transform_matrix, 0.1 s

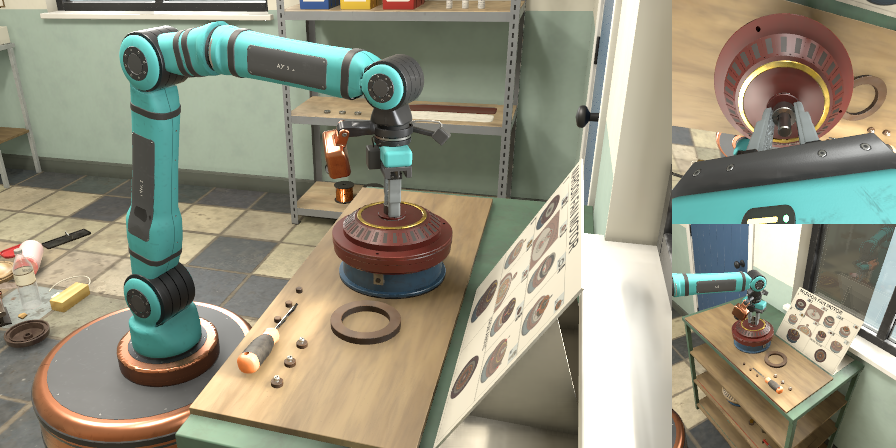R 681 -221 148, -1 0 -100, 32 -95 0, 28. Base. Camera 832 -1323 620, -21 89 -41, 98 21 -4
matrix: 0.949 0.315 -0.007 0.681 0.315 -0.949 -0.003 -0.221 -0.008 0.001 -1.000 0.148; gripper: 0.028
base: 0.000 0.000 0.000

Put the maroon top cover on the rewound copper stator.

matrix: 0.949 0.315 -0.007 0.681 0.315 -0.949 -0.003 -0.221 -0.007 0.001 -1.000 0.150; gripper: 0.041
